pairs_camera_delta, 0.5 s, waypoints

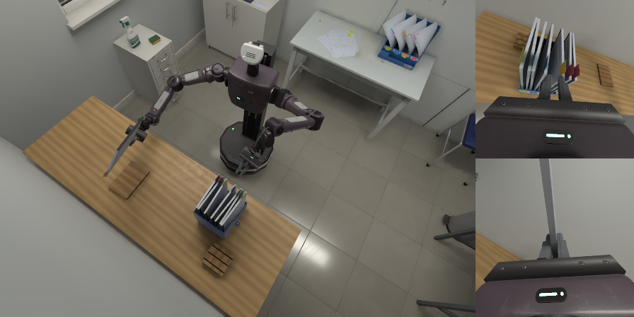R -615 -88 1375, -9 64 -77, -82 -48 -30, 9. L 10 70 1205, -58 75 30, -80 -60 -5, 13. Base. Camera 2256, 3 -45 -89

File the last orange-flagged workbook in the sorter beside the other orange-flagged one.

R: position x=+107 y=-28 z=-35 rotation rx=-7.0 ry=+17.6 rz=-47.3 grip=-9 | L: position x=-66 y=-94 z=-24 rotation rx=+18.0 ry=-23.4 rz=+7.4 | base forward=+0 left=+0 turn_left=+0.0
